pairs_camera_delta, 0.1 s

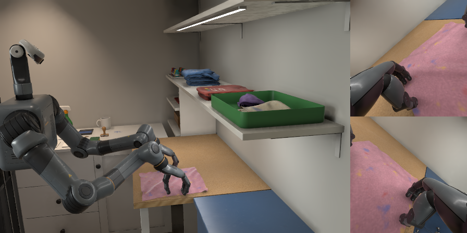R 3 320 1384, 3 97 23, 98 -7 16, 46, tips 17 16 123, 26 78 124, 6 78 124, -15 79 121. L -39 267 1629, 3 97 23, -99 7 -15, 46, tips 17 -16 123, 26 -78 124, 6 -78 125, -15 -78 121. Base. Camera 1463, -4 -97 -22

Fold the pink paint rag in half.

R: position x=+0 y=+2 z=+1 grip=-1 thumb thumb_x=+0 thumb_y=+0 thumb_z=+0 index index_x=+0 index_y=+0 index_z=+0 middle middle_x=+0 middle_y=+0 middle_z=+0 ring ring_x=+0 ring_y=+0 ring_z=+0 | L: position x=+0 y=+3 z=+1 rotation rx=+0.0 ry=+0.0 rz=+0.1 grip=+1 thumb thumb_x=+0 thumb_y=+0 thumb_z=+1 index index_x=+0 index_y=+1 index_z=+0 middle middle_x=+0 middle_y=+0 middle_z=+0 ring ring_x=+0 ring_y=+0 ring_z=+0
